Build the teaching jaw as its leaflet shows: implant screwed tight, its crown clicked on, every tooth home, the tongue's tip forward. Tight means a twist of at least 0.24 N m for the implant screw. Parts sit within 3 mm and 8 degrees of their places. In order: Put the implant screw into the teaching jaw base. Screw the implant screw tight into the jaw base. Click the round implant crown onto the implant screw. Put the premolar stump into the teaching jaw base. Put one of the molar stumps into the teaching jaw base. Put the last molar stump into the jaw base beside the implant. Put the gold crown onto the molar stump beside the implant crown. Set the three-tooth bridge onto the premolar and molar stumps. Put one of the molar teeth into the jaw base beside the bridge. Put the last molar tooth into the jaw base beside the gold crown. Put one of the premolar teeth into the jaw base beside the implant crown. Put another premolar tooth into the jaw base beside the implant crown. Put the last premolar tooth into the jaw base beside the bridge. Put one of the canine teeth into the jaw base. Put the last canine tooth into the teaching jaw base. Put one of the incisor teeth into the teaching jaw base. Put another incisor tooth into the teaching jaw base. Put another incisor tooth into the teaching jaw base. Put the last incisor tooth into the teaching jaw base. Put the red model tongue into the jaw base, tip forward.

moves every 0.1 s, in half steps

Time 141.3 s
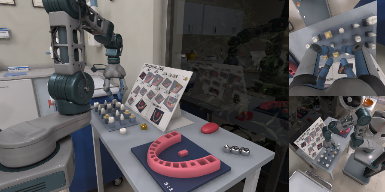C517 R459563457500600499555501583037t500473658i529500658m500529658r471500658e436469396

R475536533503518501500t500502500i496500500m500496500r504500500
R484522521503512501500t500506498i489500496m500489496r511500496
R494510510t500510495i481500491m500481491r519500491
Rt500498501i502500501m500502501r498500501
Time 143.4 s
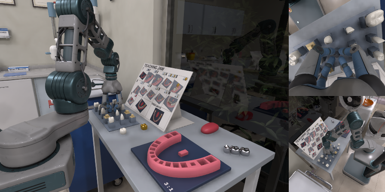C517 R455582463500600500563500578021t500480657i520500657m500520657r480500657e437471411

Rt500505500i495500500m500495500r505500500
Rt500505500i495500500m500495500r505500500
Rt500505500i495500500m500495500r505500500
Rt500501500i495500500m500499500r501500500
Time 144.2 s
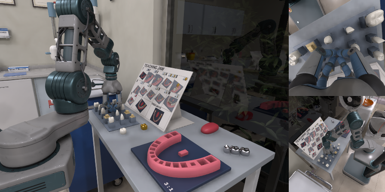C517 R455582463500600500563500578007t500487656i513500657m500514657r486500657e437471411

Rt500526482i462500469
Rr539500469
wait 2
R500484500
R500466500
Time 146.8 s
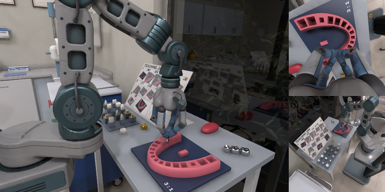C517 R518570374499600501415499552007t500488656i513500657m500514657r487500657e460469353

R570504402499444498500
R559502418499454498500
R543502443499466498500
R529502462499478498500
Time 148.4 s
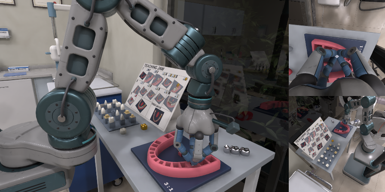C517 R533578354500600500401500516007t500488656i513500657m500513657r487500657e474472346

hold
hold
R500502500500526500500
R500502500500556500500
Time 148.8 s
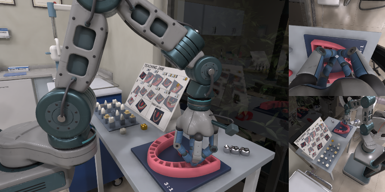C517 R533579354500600500403500522007t500488656i513500657m500513657r487500657e474472346

R500504500500584500500
R500504500500604500500
R500502500500612500500
R500502500500614500500
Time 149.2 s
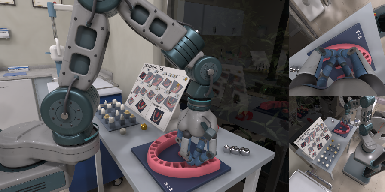C517 R533579354500600500439500579007t500488656i513500657m500513657r487500657e474472349

R500504500500614500500
R500504500500612500500
R500504500500612500500
R500502500500614500500
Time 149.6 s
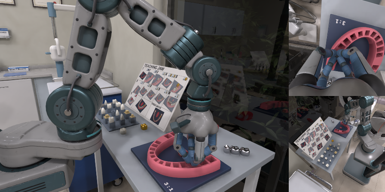C517 R533579354500600500515500599007t500488656i513500657m500513657r487500657e474471352

R500502500500614500500
R500504500500614500500
R500504500501612502500
R500504500501612502500t500524484i462501468m499461468r539501468
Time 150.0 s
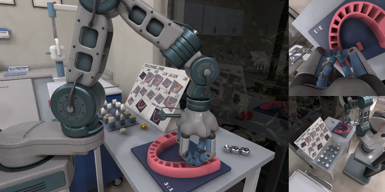C517 R533579354501600500582499557007t500488656i513500657m500513657r487500657e474471356

R500504500501614502500
R500502500498614501500
R500502500498614501500
R500504500500612500500
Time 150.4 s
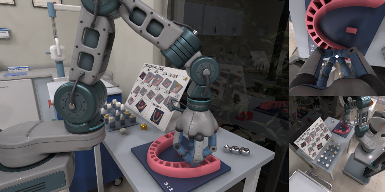C517 R533579354500600500598500479007t500487656i513500657m500513657r487500657e474472360

R500502500502612499500
R500502500501614502500
R500502500501614502500
R500504500500614500500
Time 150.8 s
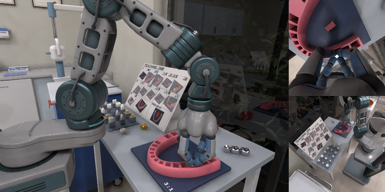C517 R533579354500600500552500415007t500487656i513500657m500513657r487500657e475472363

R500504500500612500500
R500502500500610500500
R500502500500590500500
R500502500500566500500
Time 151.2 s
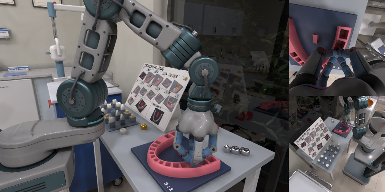C517 R533579354500600500480500402007t500488656i513500657m500513657r487500657e475473366

R500502500500536500500
R500502500500514500500
hold
hold
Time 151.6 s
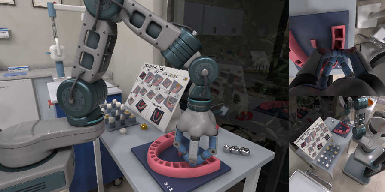C517 R533579354500600500464500407008t500487657i513500657m500514657r486500657e475473366

Rt500519489i470501478m499469478r531501478
Rt500507497i489500494m500489494r511500494
Rt500499500i501500500m500501500r499500500
Rt500497500i503500500m500503500r497500500
Rt500495500i505500500m500505500r495500500
Rt500492500i508500500m500507500r493500500
Rm500507500r493500500
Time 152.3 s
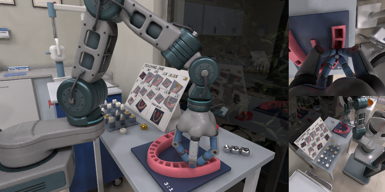C517 R533579354500600500464500407021t500480657i520500657m500520657r480500657e475473366

Rm500504500r496500500
R499500498500496500500
R499498498500474500500
R499494498500446500500
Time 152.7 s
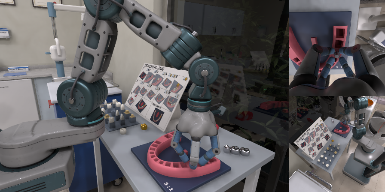C517 R533579354500600500476500403026t500477657i523500657m500523657r477500657e475473366

R500496500500418500500
R500498500500400500500
R500500500500392500500
R500500500500390500500
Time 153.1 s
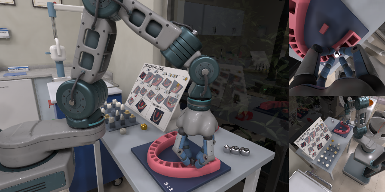C517 R533579354500600500547500412026t500477657i523500657m500523657r477500657e474472364

R500500500500390500500
R500500500500390500500
R500500500500388500500
R500500500500388500500
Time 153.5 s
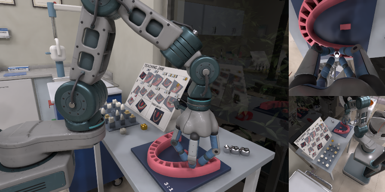C517 R533579354500600500596500473026t500477657i523500657m500523657r477500657e474472361

R500500500500390500500
R500500500500390500500
R500500500500390500500
R500500500500390500500
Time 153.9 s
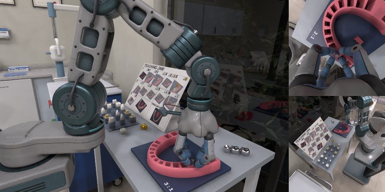C517 R533579354500600500586499551026t500477657i523500657m500523657r477500657e474471357

R500500500500390500500
R500500500498390501500
R500500500500390500500
R500500500500390500500
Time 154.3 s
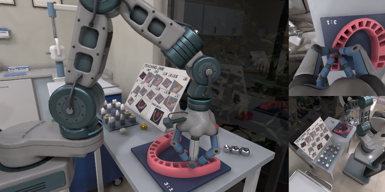C517 R533579354500600500523500597026t500477657i523500657m500523657r477500657e474471354

R500500500500390500500
R500500500500394500500
R500500500500412500500
R500500500500436500500
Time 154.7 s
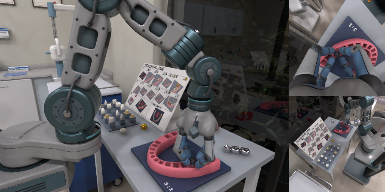C517 R533579354500600500455500589026t500477657i523500657m500523657r477500657e474472350

R500500500500464500500
hold
hold
hold
Rt500504500i496500500m500496500r504500500
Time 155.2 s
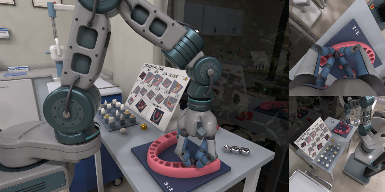C517 R533579354500600500446500584026t500477657i523500657m500523657r477500657e474472350

hold
Ri496500500m500496500r504500500
Rt500504500i496500500m500496500r504500500
Ri496500500m500496500r504500500
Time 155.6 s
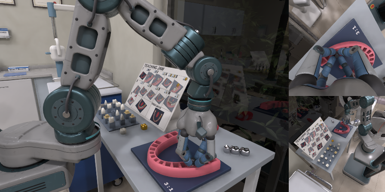C517 R533579354500600500446500584016t500483657i518500657m500518657r482500657e474472350

Rt500504500i496500500m500496500r504500500
Rt500504500i495500500m500496500r504500500
Rt500504500i495500500m500495500r502500500
Rt500504498i493500497m500493497r507500497
R500500500t500514491i478500486m500477486r523500486
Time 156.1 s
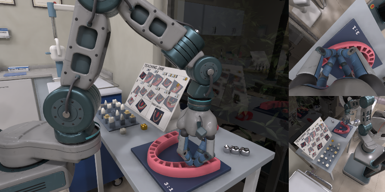C517 R533579354500600500446500584010t500486658i514500658m500515658r485500658e474472350

Rt500519488i470500479m500470479r531500479
Ri472500480r529500480
R500498500499514498500
R500498500499540498500
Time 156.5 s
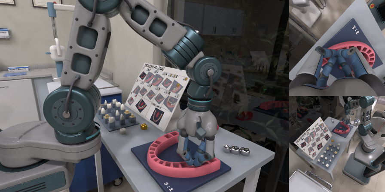C517 R533579354500600500449500586008t500487656i513500657m500513657r486500657e474472350

R500498500500570500500
R500498500500592500500t500519488i471500479m500470479r530500479
R500498500500604500500t500521486i467500475m500467475r534500475
R500498500500610500500t500524484i464500471m500463471r537500471
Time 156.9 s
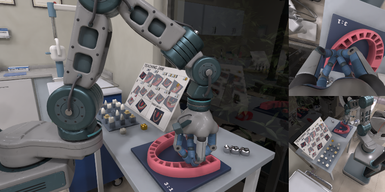C517 R533579354500600500508500600007t500487656i513500657m500513657r486500657e474471353

R500498500500610500500t500525483i463500469m500462469r538500469
R500498500500610500500
R499498498500610500500t500524483
R499498498500610500500
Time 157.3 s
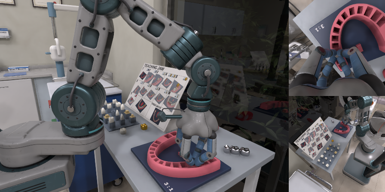C517 R533579354500600500577500563007t500487656i513500657m500513657r487500656e474471356

R499498498500610500500
R499498498500612500500
R499498498500612500500
R499498498501610502500
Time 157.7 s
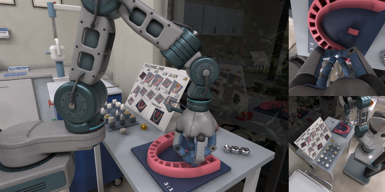C517 R533579354501600500599499488007t500487656i513500657m500513657r487500656e474472360

R499498498501610502500
R499498498500610500500
R499498498500610500500
R499498498500610500500
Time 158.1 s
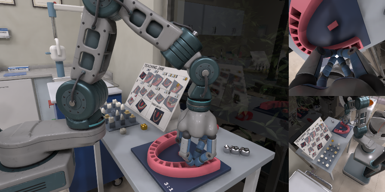C517 R533579354500600500560500420007t500487656i513500657m500513657r487500656e474472363

R497498499500610500500
R497498499500610500500
R497498499500610500500
R497498499500610500500
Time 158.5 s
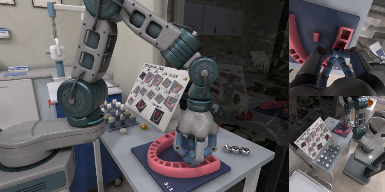C517 R533579354500600500484500401007t500487656i513500657m500513657r487500656e474473366

R497498499500610500500
R497498499500610500500
R498498501500598500500
R498498501500578500500
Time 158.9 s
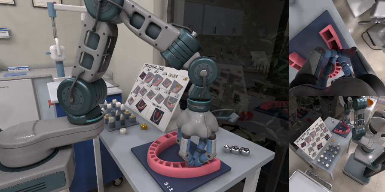C517 R533579354500600500420500440007t500487656i513500656m500513657r487500656e475473368

R498498501500550500500
hold
R498496501500504500500
hold
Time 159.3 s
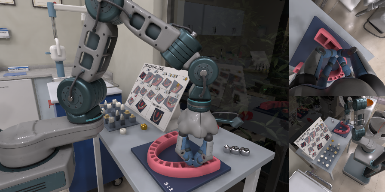C517 R533579354500600500408500460007t500487656i513500657m500513657r487500656e475474369

hold
Rt500513493i479500487m500479487r521500487
Rt500499500i499500500m500499500r499500500
Rt500498500i502500500m500502500r498500500
Rt500496500i504500500m500504500r496500500
Rt500494500i507500499m500507499r494500500
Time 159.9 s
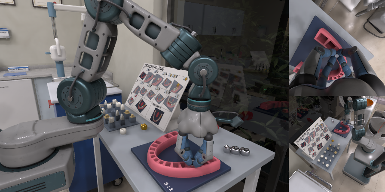C517 R533579354500600500409500459013t500484656i516500657m500516657r484500657e474474369

R500500500t500493500i507500499m500507499r494500500
Rt500496501i505500500m500505500
hold
R500500500500484500500m500501501
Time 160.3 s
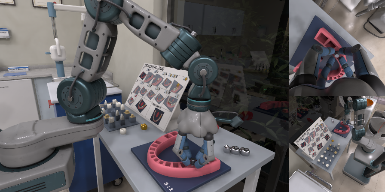C517 R533579354500600500409500459025t500478657i522500657m500522657r478500657e474474369

R499500498500456500500
R499500498500426500500
R502500499500400500500
R500500500500386500500
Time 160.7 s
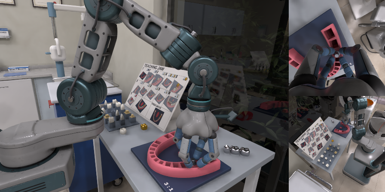C517 R533579354500600500431500428026t500478657i522500657m500523658r478500657e474473368

R500500500500382500500
R500498500500380500500
R500500500500380500500
R500500500500380500500
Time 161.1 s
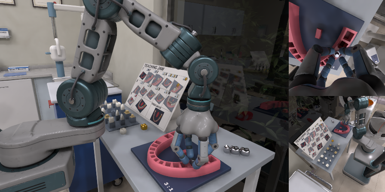C517 R533579354500600500521500402026t500478657i522500657m500523658r478500657e474472365

R500500500500380500500
R500500500500380500500
R500500500501380502500
R500500500500380500500
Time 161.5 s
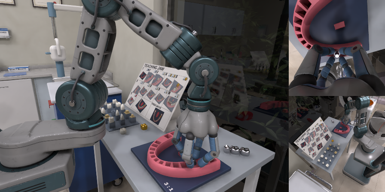C517 R533579354500600500589500454026t500478657i522500657m500523658r478500657e474472362

R500500500500380500500
R500500500500380500500
R500500500498380501500
R500500500500382500500
